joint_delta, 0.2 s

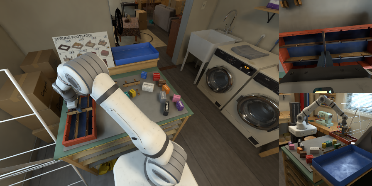R joints -40 43 87 -1 51 132, 528 385 89, 0 -2 -100, -100 2 0, 4. Torso joints 544. Base. Camera 0 126 715, 65 -20 -73, -30 -95 0

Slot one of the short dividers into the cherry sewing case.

R503501502509495492496 B500500500
